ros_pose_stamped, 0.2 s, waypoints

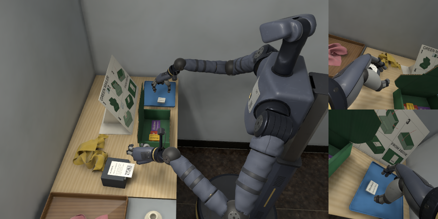R 603 -317 897, -1 0 -100, 100 9 -1, 70, tips 15 4 124, 24 89 126, 6 89 125, -10 40 66, -22 39 59. L 584 212 996, 42 -69 -59, -85 -52 0, 30, tips 15 -25 124, 24 -69 125, 7 -69 125, -10 -41 66, -21 -39 59. Base. Camera 296 906 1949, 17 -70 -69, -97 -24 1
right_pose: {position: {x: 0.6032, y: -0.3174, z: 0.8971}, orientation: {x: -0.675, y: -0.738, z: 0.001, w: 0.004}}
right_gripper: {position: 0.0703}
right_thumb: {thumb_x: 0.0150, thumb_y: 0.0037, thumb_z: 0.1244}
right_index: {index_x: 0.0238, index_y: 0.0889, index_z: 0.1256}
right_middle: {middle_x: 0.0063, middle_y: 0.0891, middle_z: 0.1254}
right_ring: {ring_x: -0.0097, ring_y: 0.0402, ring_z: 0.0658}
right_little: {little_x: -0.0216, little_y: 0.0387, little_z: 0.0591}
left_pose: {position: {x: 0.5837, y: 0.2117, z: 0.9963}, orientation: {x: 0.777, y: -0.436, z: 0.396, w: 0.222}}
left_gripper: {position: 0.0296}
left_thumb: {thumb_x: 0.0153, thumb_y: -0.0248, thumb_z: 0.1239}
left_index: {index_x: 0.0235, index_y: -0.0694, index_z: 0.1253}
left_middle: {middle_x: 0.0066, middle_y: -0.0694, middle_z: 0.1252}
left_ring: {ring_x: -0.0096, ring_y: -0.0407, ring_z: 0.0661}
left_little: {little_x: -0.0209, little_y: -0.0388, little_z: 0.0593}
base: {forward: 0.0000, left: 0.0000, turn_left: 0.000}

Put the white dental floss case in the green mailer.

right_pose: {position: {x: 0.6027, y: -0.3187, z: 0.8890}, orientation: {x: -0.675, y: -0.738, z: 0.001, w: 0.002}}
right_gripper: {position: 0.0704}
right_index: {index_x: 0.0237, index_y: 0.0897, index_z: 0.1256}
right_middle: {middle_x: 0.0063, middle_y: 0.0890, middle_z: 0.1254}
right_ring: {ring_x: -0.0097, ring_y: 0.0402, ring_z: 0.0652}
right_little: {little_x: -0.0213, little_y: 0.0388, little_z: 0.0587}
left_pose: {position: {x: 0.5837, y: 0.2121, z: 0.9960}, orientation: {x: 0.777, y: -0.436, z: 0.396, w: 0.222}}
left_gripper: {position: 0.0300}
left_thumb: {thumb_x: 0.0154, thumb_y: -0.0247, thumb_z: 0.1239}
left_index: {index_x: 0.0235, index_y: -0.0693, index_z: 0.1253}
left_middle: {middle_x: 0.0069, middle_y: -0.0694, middle_z: 0.1255}
left_ring: {ring_x: -0.0097, ring_y: -0.0408, ring_z: 0.0662}
left_little: {little_x: -0.0209, little_y: -0.0386, little_z: 0.0593}
